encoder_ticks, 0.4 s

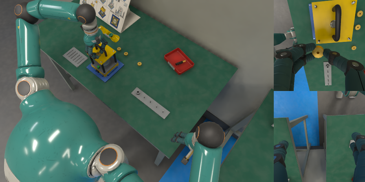R joints 115 127 -55 119 122 -108 -62, 322 -427 203, 1 1 -100, 0 100 1, 126, tips 0 -75 146, 12 74 147, -12 74 147. L joints 147 76 -81 113 -57 99 62, 421 165 210, 0 -1 -100, 99 -15 0, 14, tips 0 15 144, 12 -15 146, -12 -16 146. Torso joints 322. Base. Camera 98 -376 968, 33 31 -89, 65 -76 -2
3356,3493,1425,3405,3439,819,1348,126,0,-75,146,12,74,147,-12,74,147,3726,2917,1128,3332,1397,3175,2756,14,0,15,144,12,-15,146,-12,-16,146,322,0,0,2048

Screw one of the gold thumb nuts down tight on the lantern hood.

3356,3493,1425,3406,3438,820,1348,126,0,-75,146,12,74,147,-12,74,147,3720,2923,1109,3352,1389,3151,2757,0,0,5,140,12,-7,143,-12,-7,142,323,0,0,2048
